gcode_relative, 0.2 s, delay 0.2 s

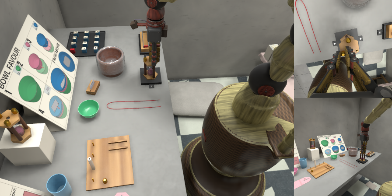R 432 -195 128, 0 0 -100, -17 -99 0, 14. Camera 520 569 801, -5 -64 -77, -100 8 0

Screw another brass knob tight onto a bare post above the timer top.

G91 G1 X-0.2 Y0.0 Z-0.9 A0.0 B0.0 C22.9 S27.8
